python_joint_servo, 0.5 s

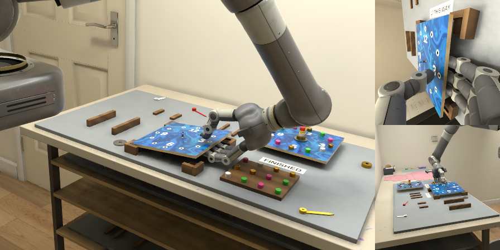R joints 35 69 -5 75 9 105 -10, 540 -159 64, -8 84 -53, 5 -53 -85, 15, tips 0 -18 174, 30 20 178, 0 20 178, -30 20 177. Torso joints 821. Base. Camera -285 -695 487, 75 56 -36, 61 -79 6
arm.servo_j([0.604, 1.210, -0.092, 1.312, 0.164, 1.828, -0.179])
arm.gripper.move(0.015)
arm.move_thumb(0.000, -0.018, 0.174)
arm.move_index(0.030, 0.020, 0.178)
arm.move_middle(0.000, 0.020, 0.178)
arm.move_ring(-0.030, 0.020, 0.177)
torso.move(0.821)
base.move(0.000, 0.000, 0.000)

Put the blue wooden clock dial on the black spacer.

arm.servo_j([0.472, 1.079, -0.176, 1.499, 0.314, 1.515, -0.070])
arm.gripper.move(0.033)
arm.move_thumb(0.000, -0.028, 0.176)
arm.move_index(0.030, 0.027, 0.178)
arm.move_middle(0.000, 0.027, 0.178)
arm.move_ring(-0.030, 0.027, 0.178)
